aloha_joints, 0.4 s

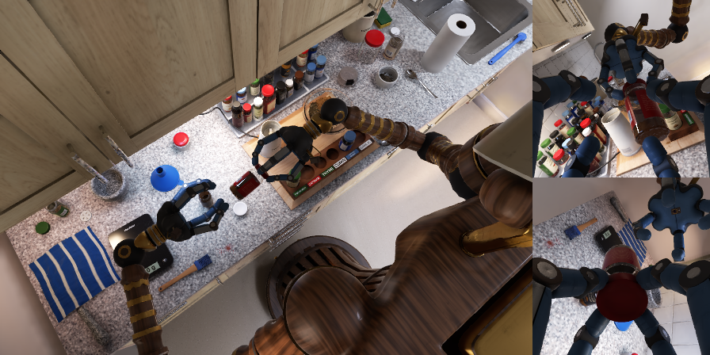R joints 69 36 -97 130 83 -61 37, 474 76 286, 1 93 -36, 97 8 22, 46, tips 0 -32 177, 33 2 178, 0 34 178, -33 2 178. L joints 97 59 -103 111 147 -73 15, 482 253 331, 0 -100 0, -97 0 25, 77, tips 0 48 179, 48 0 179, 0 -48 179, -49 0 179. Torso joints 523. Base. Camera 171 337 1333, 25 -23 -94, -60 -80 3
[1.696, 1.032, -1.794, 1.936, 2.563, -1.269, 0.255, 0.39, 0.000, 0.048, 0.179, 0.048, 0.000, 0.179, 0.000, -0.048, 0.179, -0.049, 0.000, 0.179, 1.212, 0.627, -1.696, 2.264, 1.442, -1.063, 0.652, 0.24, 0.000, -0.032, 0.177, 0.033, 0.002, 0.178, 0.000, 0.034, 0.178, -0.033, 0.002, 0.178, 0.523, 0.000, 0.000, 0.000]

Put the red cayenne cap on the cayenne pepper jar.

[1.673, 1.008, -1.819, 2.001, 2.520, -1.178, 0.286, 0.40, 0.000, 0.048, 0.179, 0.049, 0.000, 0.179, 0.000, -0.048, 0.179, -0.049, 0.000, 0.179, 1.480, 0.513, -1.779, 2.193, 1.799, -1.075, 0.060, 0.16, 0.001, -0.004, 0.162, -0.010, 0.004, 0.151, 0.001, -0.007, 0.152, 0.011, 0.000, 0.149, 0.522, 0.000, 0.000, 0.000]
